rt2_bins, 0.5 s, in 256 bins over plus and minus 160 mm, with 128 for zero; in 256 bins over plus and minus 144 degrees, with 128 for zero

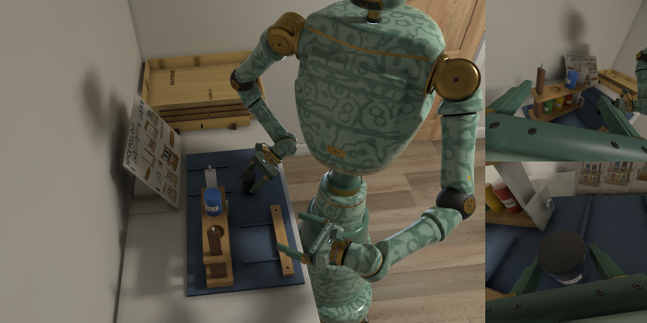R 165 -317 62, 73 -38 -57, -47 -88 0, 75. L 455 20 330, 0 -99 -11, -100 0 -1, 110. Base. Camera 1071 305 1250, -58 -41 -70, -55 84 -3

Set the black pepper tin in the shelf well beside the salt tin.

0 128 128 128 128 128 128 155 128 128 128 128 128 128 0 128 128 128
